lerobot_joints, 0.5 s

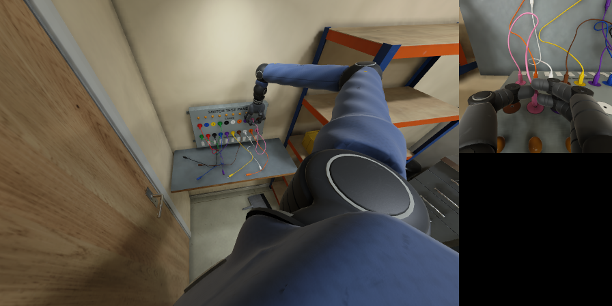R joints 91 82 -102 84 -73 -3 40, 646 -829 255, 10 -7 -99, 60 80 1, 0, tips 0 -13 159, 15 2 160, -15 14 162. Torso joints 917. Base. Head -44 46. Camera 112 -67 913, 49 -48 -73, -70 -72 0
{"j1.pos": 91.2, "j2.pos": 81.6, "j3.pos": -102.2, "j4.pos": 84.5, "j5.pos": -73.4, "j6.pos": -3.3, "j7.pos": 39.9, "grip.pos": 0, "thumb_x.pos": 0.0, "thumb_y.pos": -13.3, "thumb_z.pos": 159.1, "index_x.pos": 15.2, "index_y.pos": 1.8, "index_z.pos": 160.0, "middle_x.pos": -15.2, "middle_y.pos": 13.5, "middle_z.pos": 161.6, "t1.pos": 916.8, "forward.pos": 0.0, "left.pos": 0.0, "turn_left.pos": 0.0, "pan.pos": -44.2, "tilt.pos": 46.3}

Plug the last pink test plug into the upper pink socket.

{"j1.pos": 91.0, "j2.pos": 80.4, "j3.pos": -102.1, "j4.pos": 82.0, "j5.pos": -73.3, "j6.pos": -2.7, "j7.pos": 38.9, "grip.pos": 0, "thumb_x.pos": 0.0, "thumb_y.pos": 6.8, "thumb_z.pos": 145.5, "index_x.pos": 15.2, "index_y.pos": -13.4, "index_z.pos": 149.5, "middle_x.pos": -15.2, "middle_y.pos": -6.7, "middle_z.pos": 150.1, "t1.pos": 916.8, "forward.pos": 0.0, "left.pos": 0.0, "turn_left.pos": 0.0, "pan.pos": -44.2, "tilt.pos": 46.3}
